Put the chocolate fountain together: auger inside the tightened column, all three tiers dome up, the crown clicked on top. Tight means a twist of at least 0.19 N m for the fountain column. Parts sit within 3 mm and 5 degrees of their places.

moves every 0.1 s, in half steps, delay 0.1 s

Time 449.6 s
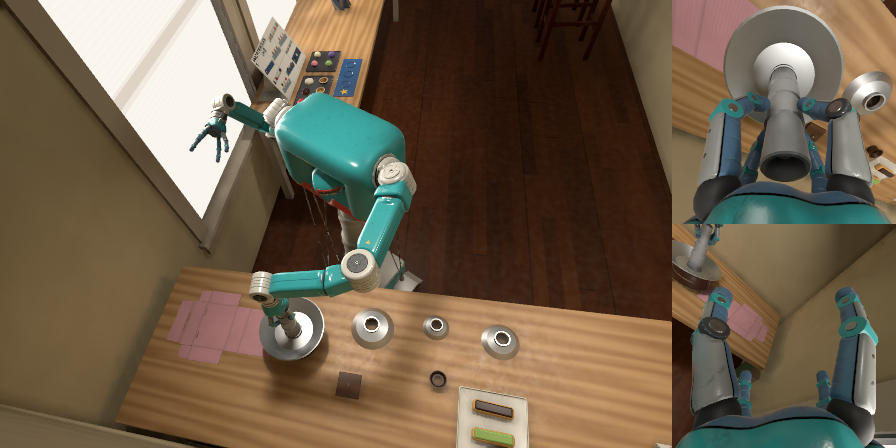C555 R339751520482517403402501519126t500427623i572500623m500572623r428500623e387800592 L405803373500600500533500594042t500528623i528500623m500472623r473500623e477739374

L500496500500496500500m500504500r504500500
Lt500496499i496500499m500504499r504500499
L500496500500522500500t500485495i483500493m500517493r517500493
L500498502500550500500t500476490i471500484m500528485r529500484
L500498500500574502500t500474487i467500480m500532480r533500479
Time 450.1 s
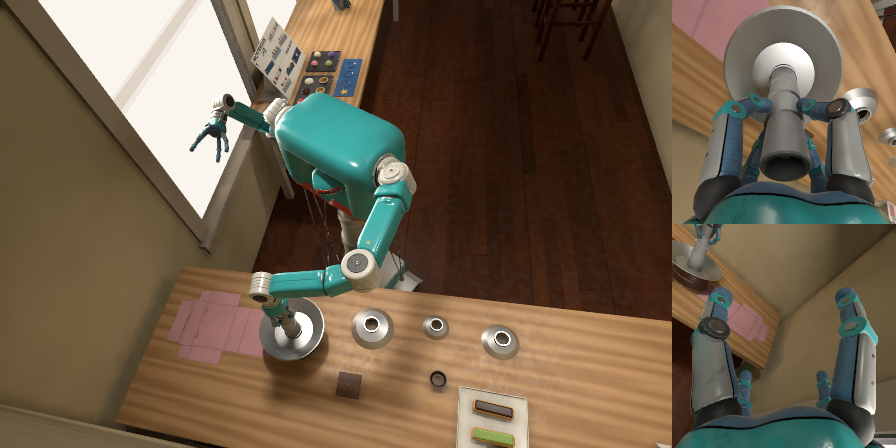C555 R339751520482517403402501519126t500427623i572500623m500572623r428500623e387800592 L405803373500600501528499596037t500526623i526500623m500476623r475500623e477739374

L500496500500592502500
L500496500500584500500r532500480
L500496500500562500500r531500481
L500496500500548500500m500531481
L500496500500540500500
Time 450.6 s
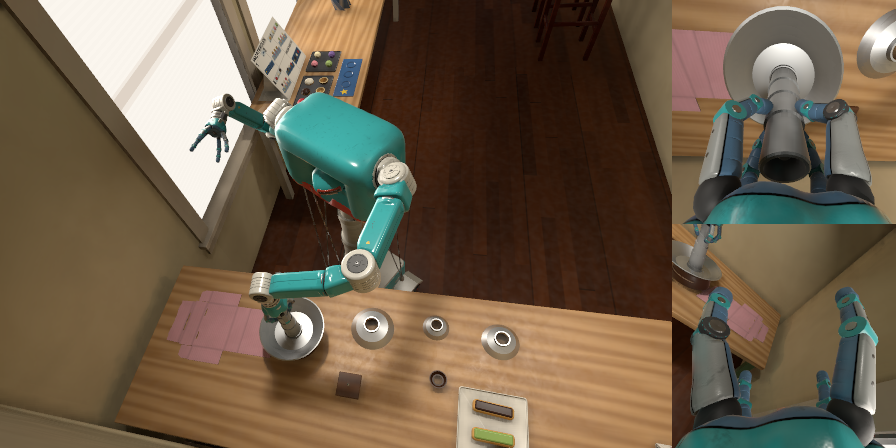C555 R339751520482517403402501519126t500427623i572500623m500572623r428500623e387800592 L405803373500600500583499556035t500525623i525500622m500477622r477500622e477739374

L502496500500526500500
hold
hold
Lt500479490i472501485m500527485r527501485
Lt500491496i487500495m500512495r512500495
L502496502t500501500i501500500m500499500r499500500
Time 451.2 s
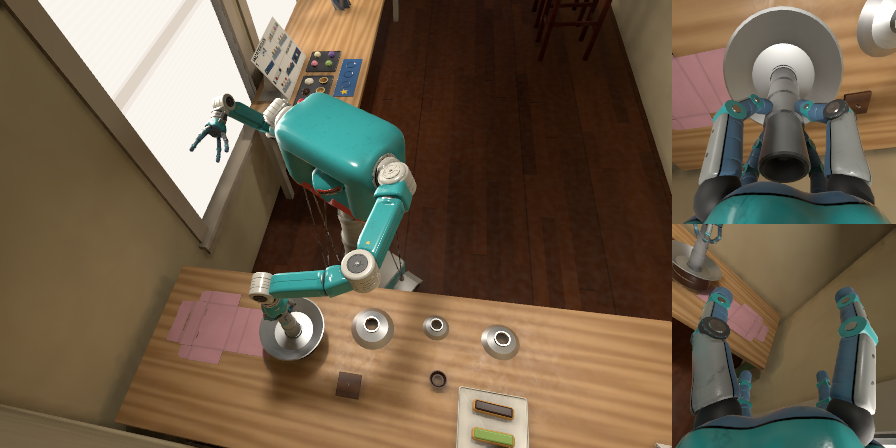C555 R339751520482517403402501519126t500427623i572500623m500572623r428500623e387800592 L405803373501600501591499541035t500525623i525500622m500476622r477500622e477740374

Lt500502500i502500500m500498500r498500500
Lt500503500i503500500m500498500r497500500
L502494500t500504500i503500500m500497500r497500500
L502476500t500510500i510500500m500489500r489500500
L502454502t500511500i511500500m500486500r487500500
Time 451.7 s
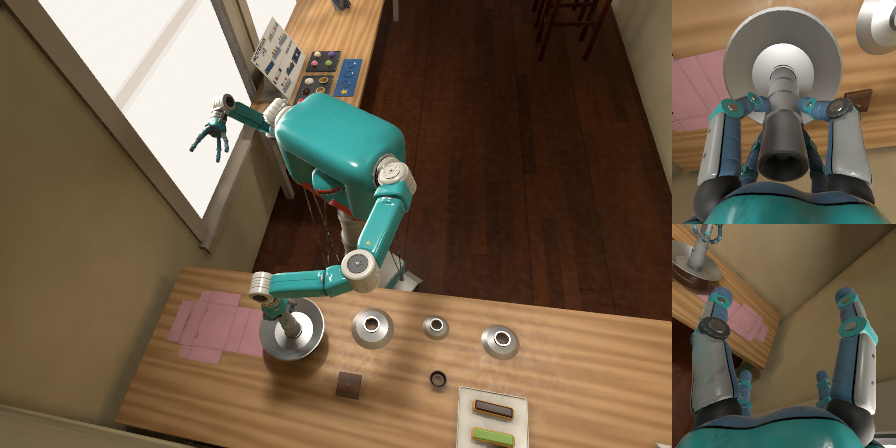C555 R339751520482517403402501519126t500427623i572500623m500572623r428500623e387800592 L405803373501600500592499539044t500529623i529500623m500472623r473500622e477739374

L500438502m500489500
L502432504500498502500t500502500i503500500m500496500r496500500
L509432519498492504500t500502500i503500500m500498500r497500500
L520438535498486504500t500502500i503500500m500498500r497500500
L539458552498478508500
